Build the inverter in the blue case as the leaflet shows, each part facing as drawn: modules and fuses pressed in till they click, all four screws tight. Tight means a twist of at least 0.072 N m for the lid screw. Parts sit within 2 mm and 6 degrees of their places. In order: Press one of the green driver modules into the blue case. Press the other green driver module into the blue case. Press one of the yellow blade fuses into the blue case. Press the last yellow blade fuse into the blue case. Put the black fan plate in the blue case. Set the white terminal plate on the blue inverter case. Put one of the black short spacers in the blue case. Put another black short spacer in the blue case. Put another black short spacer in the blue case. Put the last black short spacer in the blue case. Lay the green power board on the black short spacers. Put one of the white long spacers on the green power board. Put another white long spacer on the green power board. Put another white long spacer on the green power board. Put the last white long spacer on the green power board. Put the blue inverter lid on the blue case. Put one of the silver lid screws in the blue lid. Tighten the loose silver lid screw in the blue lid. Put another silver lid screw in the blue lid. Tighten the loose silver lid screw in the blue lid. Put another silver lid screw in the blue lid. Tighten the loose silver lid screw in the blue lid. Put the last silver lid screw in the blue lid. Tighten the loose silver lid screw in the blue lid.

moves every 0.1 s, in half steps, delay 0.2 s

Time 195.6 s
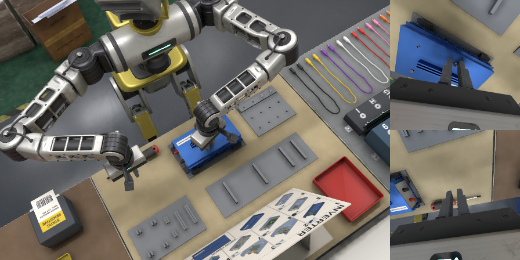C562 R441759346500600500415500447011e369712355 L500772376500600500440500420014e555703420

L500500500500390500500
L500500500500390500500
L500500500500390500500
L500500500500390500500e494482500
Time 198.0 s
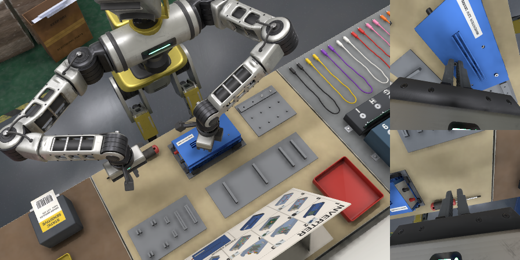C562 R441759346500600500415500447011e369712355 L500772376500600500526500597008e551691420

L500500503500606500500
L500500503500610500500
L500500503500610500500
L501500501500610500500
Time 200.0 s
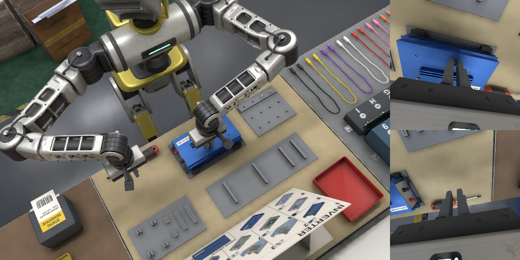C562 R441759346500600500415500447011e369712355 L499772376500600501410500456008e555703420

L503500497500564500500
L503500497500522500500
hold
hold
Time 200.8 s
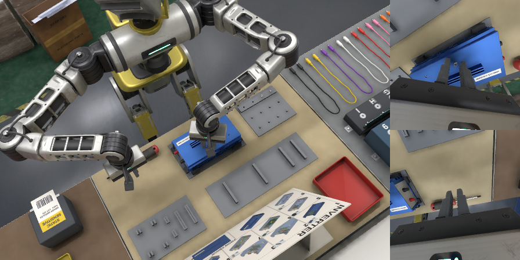C562 R441759346500600500415500447011e369712355 L500772376500600500401500515023e555705420

L499500501500476500500
L500500500500432500500e497488500
L500500500500400500500
L500498500500390500500
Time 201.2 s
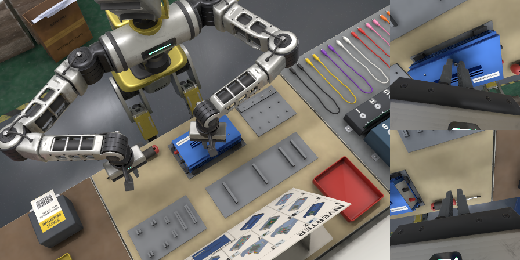C562 R441759346500600500415500447011e369712355 L500772376500600500400500500014e555704420

L500500500500390500500
L500500500500390500500
L500500500500390500500
L500500500500390500500e497488500
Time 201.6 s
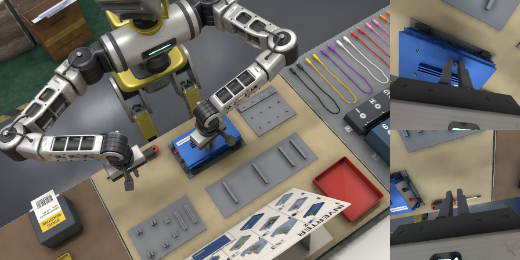C562 R441759346500600500415500447011e369712355 L500772376500600500432500427014e555702420

L500500500500390500500
L500500500500390500500
L500500500501390501500
L500498500500390500500
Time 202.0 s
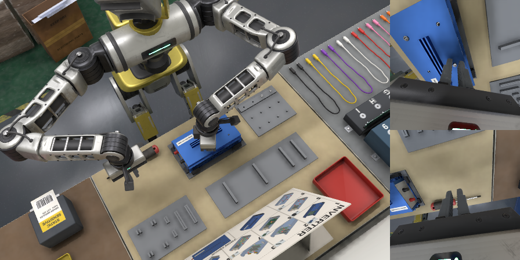C562 R441759346500600500415500447011e369712355 L500772376500600500509500400014e554700420

L500500500500390500500e493482498
L500500500500390500500
L500500500500390500500
L500500500500390500500
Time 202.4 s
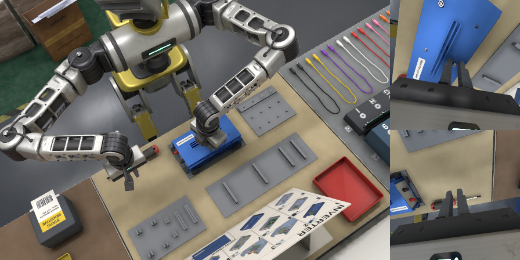C562 R441759346500600500415500447011e369712355 L500772376500600500580500440014e554698420

L500500500500390500500
L499500501503390500500
L499500501503390500500
L501500499500390500500e492480500
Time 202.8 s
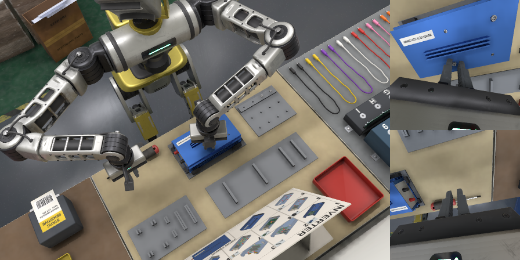C562 R441759346500600500415500447011e369712355 L500772376500600500598500519014e553696420

L501500499500390500500
L500498500500390500500
L499498499500414500500
L499500501501460499500
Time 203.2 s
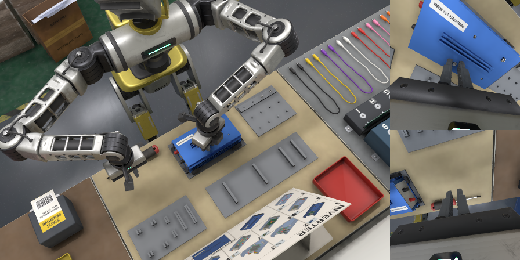C562 R441759346500600500415500447011e369712355 L500772376500600500552500586014e552692420

hold
L500500500500500500500
L501500499500500500486
hold
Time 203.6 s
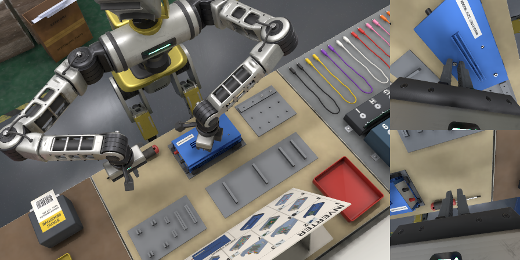C562 R441759346500600500415500447011e369712355 L499772376500600500526500597014e551690419

hold
hold
L500500500500526500500
L500500500500570500500
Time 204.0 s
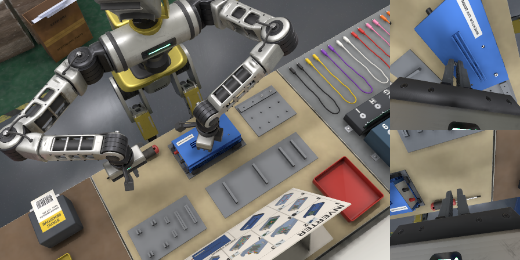C562 R441759346500600500415500447011e369712355 L500771376500600500525500597008e551691419

L500500500500600500500
L500500503499608501500
L500500503499610501500e508512503
L500500503500610500500
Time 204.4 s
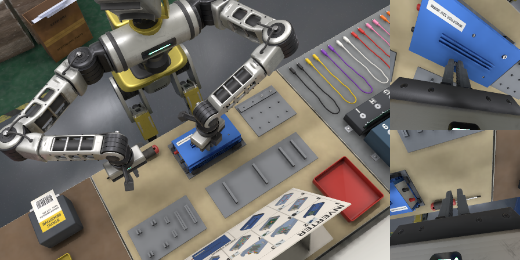C562 R441759346500600500415500447011e369712355 L500772376500600500573500569008e552693419

L501500501500610500500
L503500503500610500500
L503500503500610500500
L503500503501610499500e503506500
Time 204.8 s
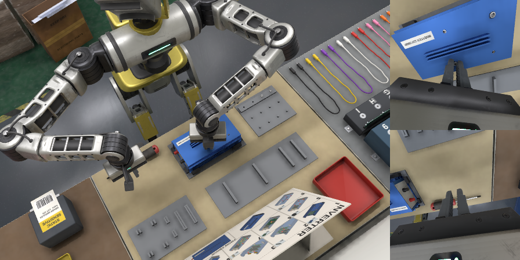C562 R440759346500600500415500447011e369712355 L499772375499600500600500492008e553696419

L503500503501610499500
L504500502499610499500
L504500502499608499500
L504500502499608499500
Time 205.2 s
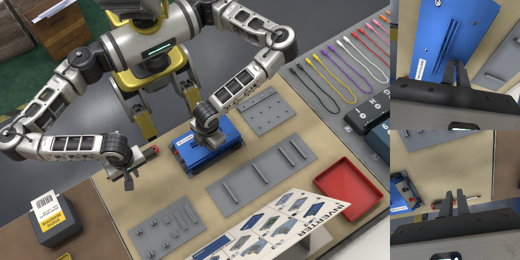C562 R440759346500600500415500447011e369712355 L499772376499600500561501421008e554699419

L506500500500610500500
L506500500500610500500e500504500
L506500500499610499500
L506500500499610499500
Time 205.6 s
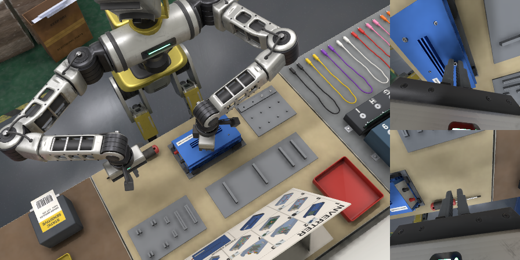C562 R440759346500600500415500447011e369712355 L499772376499600500482500402008e555702420

L504500499499610499500
L504500499499610499500
L504500499499610499500e499502499
L504500499499608499500
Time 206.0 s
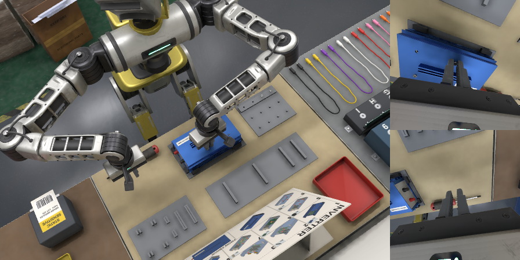C562 R441759346500600500415500447011e369712355 L499772376499600501415500447008e555703420

L503500497499584499500
L503500497499540499500
L503500497500510500500
hold
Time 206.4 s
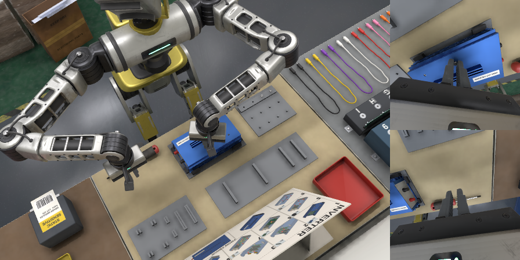C562 R441759346500600500415500447011e369712355 L499772376500600501401500513008e555704420

hold
L503500497497498500514
L503500497497498500506
hold
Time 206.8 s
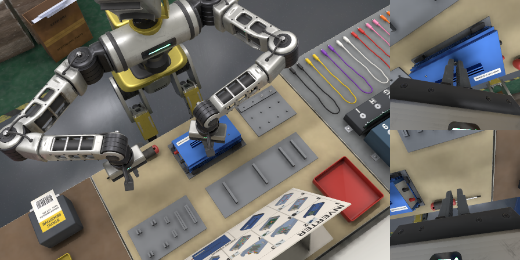C562 R441759346500600500415500447011e369712355 L499772376500600501401500515009e555704420

hold
L499500501500476500500
L500500500501432499500
L500500500501400499500
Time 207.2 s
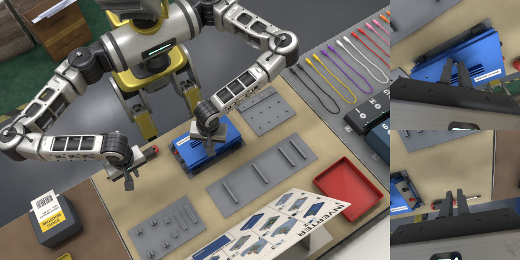C562 R441759346500600500415500447011e369712355 L500772376500600500401500512014e556704420

L500500500500390500500e497488500
L500500500500390500500
L500500500500390500500
L500500500500390500500
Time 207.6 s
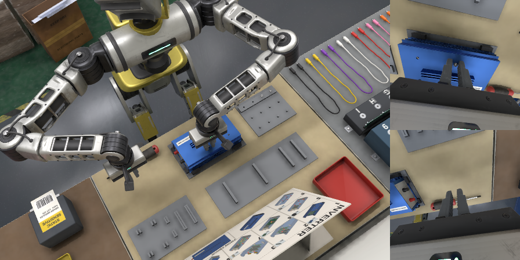C562 R441759346500600500415500447011e369712355 L500772376500600500418500442014e555703420

L500500500500390500500
L500500500500390500500e497486500
L500500500500390500500
L500498500500390500500
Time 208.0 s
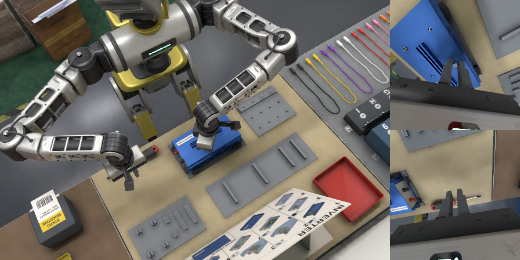C562 R441759346500600500415500447011e369712355 L500772376500600500488500401014e555702420

L500500500500390500500
L500500500500390500500
L500500500500390500500e494484500
L500500500500390500500
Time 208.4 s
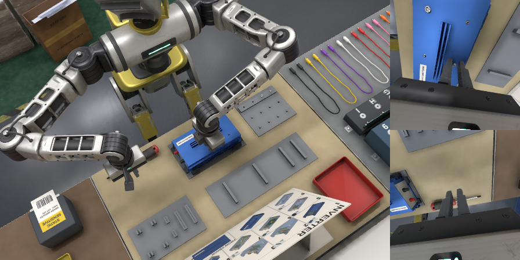C562 R441759346500600500415500447011e369712355 L500772376500600500566500424014e554699420

L497500500500390500500
L500500500500390500500
L500500500500390500500
L500500500500390500500e496484501
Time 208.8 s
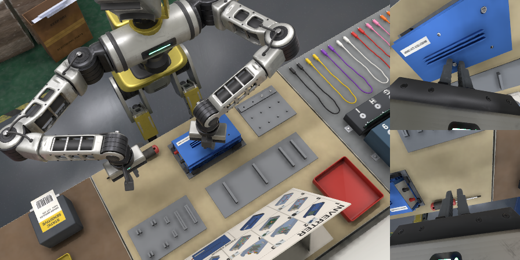C562 R441759346500600500415500447011e369712355 L499772376500600500600500498014e553696420

L500500500501390501500
L500498500501390501500
L500498500501390499500
L500500500501414499500e490482498
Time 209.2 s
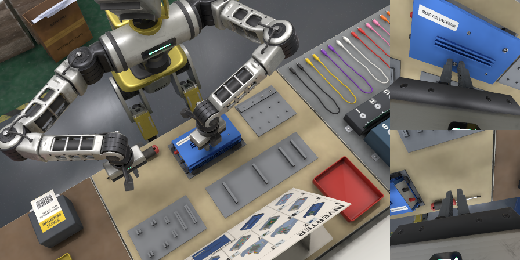C562 R441759346500600500415500447011e369712355 L500772376499600500568500573014e552694420

L500500500500458500500
L500500500
hold
L500500500500502500486
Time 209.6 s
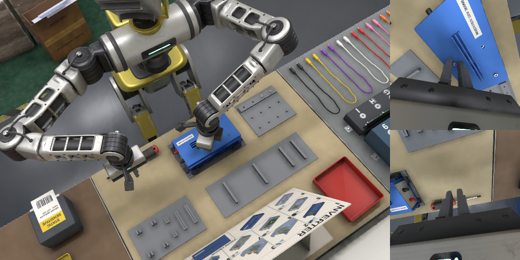C562 R441759346500600500415500447011e369712355 L500771376500600500525500597014e551691419

hold
hold
hold
L500500500500524500500
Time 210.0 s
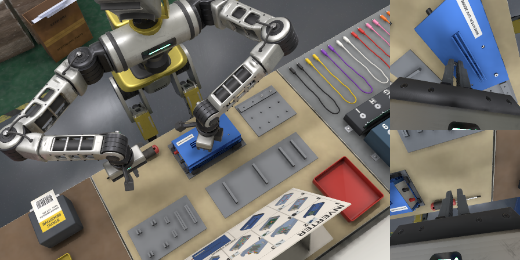C562 R441759346500600500415500447011e369712355 L500772376500600500526500597008e551691419

L500500500500568500500
L500500500500600500500
L501500501500610500500
L501500501500610500500
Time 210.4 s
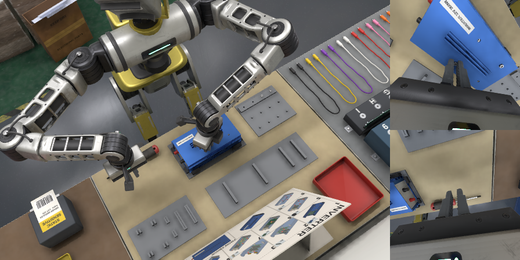C562 R441759346500600500415500447011e369712355 L499772376500600500556500583007e551692419

L501500501500610500500
L501500501500610500500e504508502
L501500501500610500500
L503500503500610500500
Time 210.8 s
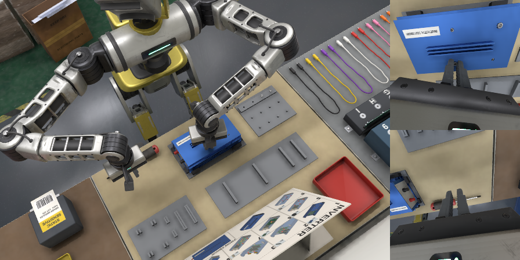C562 R441759346500600500415500447011e369712355 L499772376500600500599500513007e553696419

L503500503500610500500
L504500502500610500500
L504500502500610500500e504506502
L504500502500610500500
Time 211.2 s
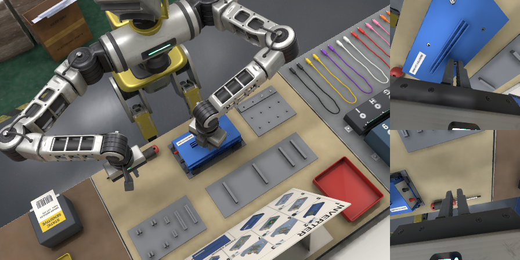C562 R440759346500600500415500447011e369712355 L499772376500600500576500435007e554698419

L504500502499610499500
L504500502499608499500
L506500500500608500500
L506500500500610500500e500502500
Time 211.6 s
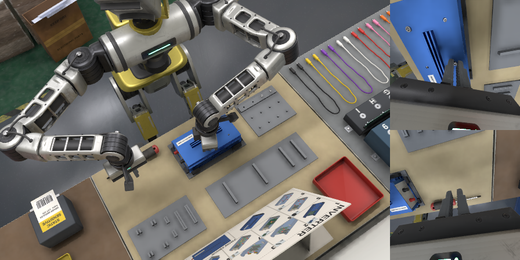C562 R441759346500600500415500447011e369712355 L499772376499600500513500401007e554701420

L504500499499610499500
L504500499499610499500
L504500499499610499500
L504500499499610499500
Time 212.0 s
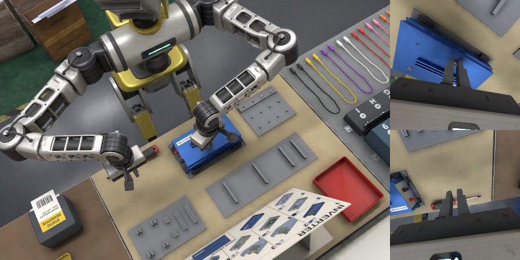C562 R441759346500600500415500447011e369712355 L499772376499600500428500431008e555702420

L504500499499610499500
L503500497499584499500
L503500497500540500500
hold
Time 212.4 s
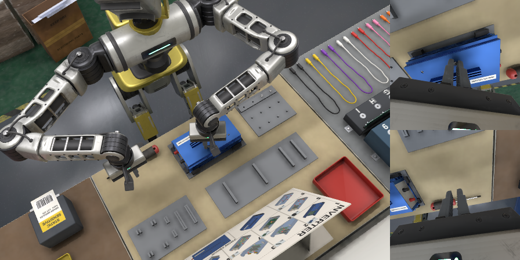C562 R441759346500600500415500447011e369712355 L499772376500600501400500505008e555704420

hold
L503500497497498500514
L503500497497498500506
L501500499
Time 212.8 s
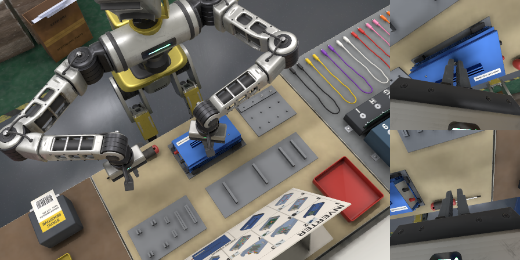C562 R441759346500600500415500447011e369712355 L499772376500600501401500515008e555705420

L500500500500500500500
L500500500500492500500
L500500500500454500500e496488498
L500500500501412499500
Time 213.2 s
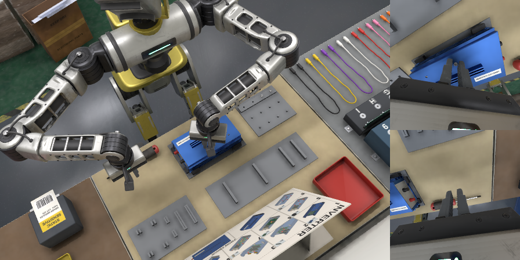C562 R441759346500600500415500447011e369712355 L500772376500600500401500514014e556705420

L499500501501394499500
L500500500500390500500
L500500500500390500500
L500500500500390500500
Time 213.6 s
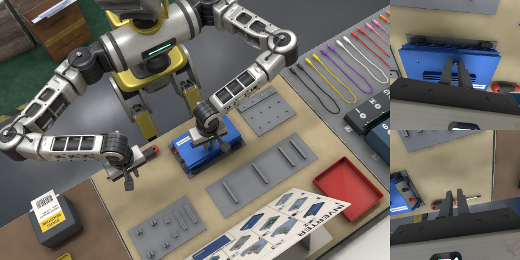C562 R441759346500600500415500447011e369712355 L499772376500600500413500451014e555703420

L500500500500390500500
L500500500500390500500e497486500
L500500500500390500500
L500498500500390500500
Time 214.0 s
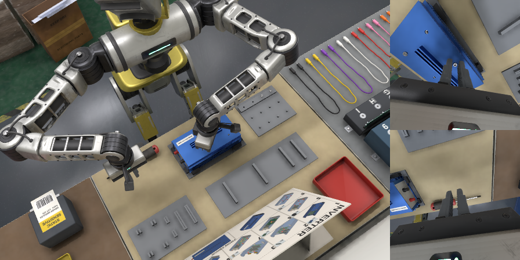C562 R441759346500600500415500447011e369712355 L500772376500600500478500403014e555702420

L500500500501390501500
L500500500500390500500
L500500500500390500500e494484500
L500500500500390500500
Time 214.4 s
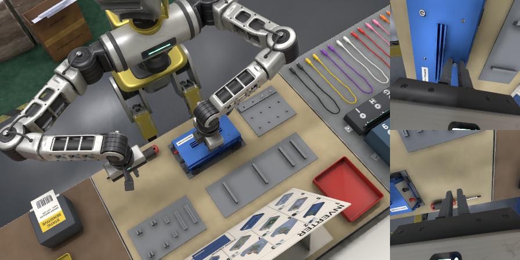C562 R441759346500600500415500447011e369712355 L500772376500600500557501418014e554700420

L500500500500390500500
L500500500501390499500
L500498500501390499500
L500500500500390500500
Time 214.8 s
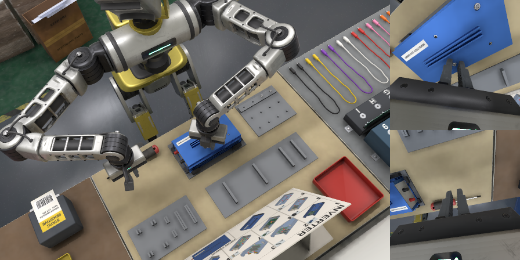C562 R441759346500600500415500447011e369712355 L500772376500600500599500488014e554697420

L500500500500390500500e492480500
L500500500500390500500
L499498499500390500500
L500500500500398500500
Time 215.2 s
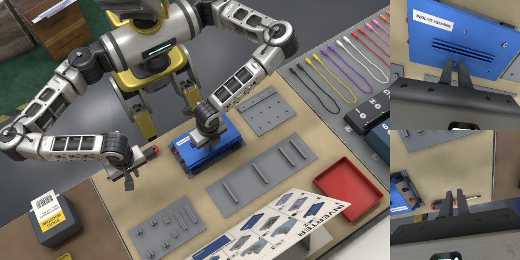C562 R441759346500600500415500447011e369712355 L500772376500600500576500565014e552694419

L500500500500436500500
hold
L500500500500496500500
L500500500500500500486
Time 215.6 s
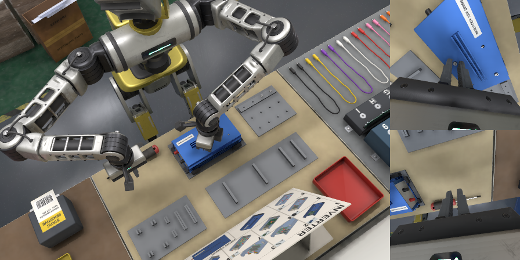C562 R441759346500600500415500447011e369712355 L500771376500600500526500597014e551691420

hold
hold
hold
L500500500500508500500
L500500500500546500500
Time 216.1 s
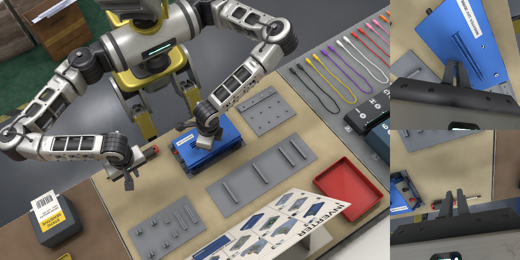C562 R441759346500600500415500447011e369712355 L500772376500600500526500597008e551691420

L500500500500588500500
L501500501500606500500
L501500501500610500500
L501500501500610500500e506512500
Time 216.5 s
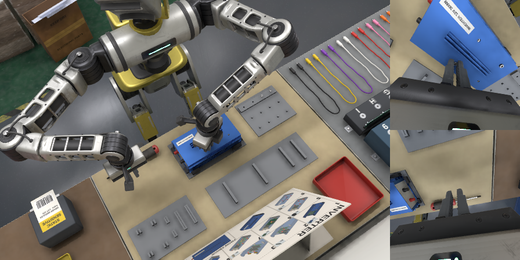C562 R441759346500600500415500447011e369712355 L499771376500600500548500588007e552693419

L501500501500610500500
L501500501500610500500
L503500503500610500500
L503500503500610500500
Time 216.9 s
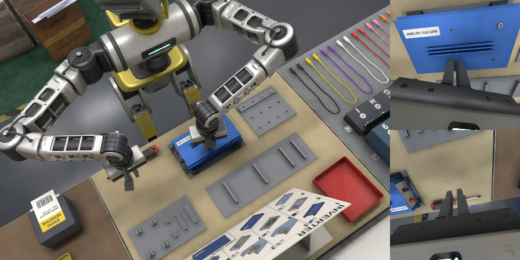C562 R441759346500600500415500447011e369712355 L499772376500600500599500513007e553696419

L503500503500610500500e504508502
L504500502500610500500
L504500502499610499500
L504500502499608499500
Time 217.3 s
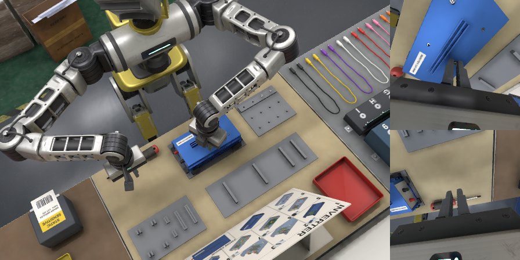C562 R440759346500600500415500447011e369712355 L499772376499600500576501435007e554699420

L504500502499608499500e500504500
L506500500500610497500
L506500500500610497500
L506500500500610500500
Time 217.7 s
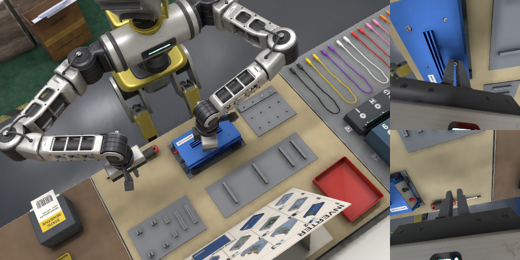C562 R440759346500600500415500447011e369712355 L499772376499600500503500400007e555701420

L504500499500610500500
L504500499499610499500e500500500
L504500499499610499500
L504500499499610499500
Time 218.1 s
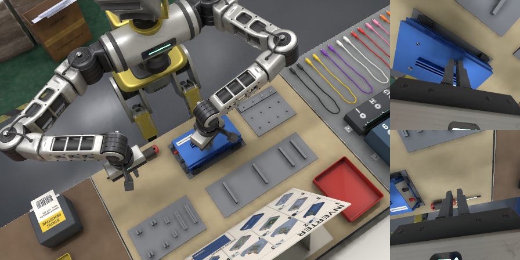C562 R441759346500600500415500447011e369712355 L499772376499600501428500431007e555703420

L504500499499602499500
L503500497499562499500
L503500497500522500500
hold
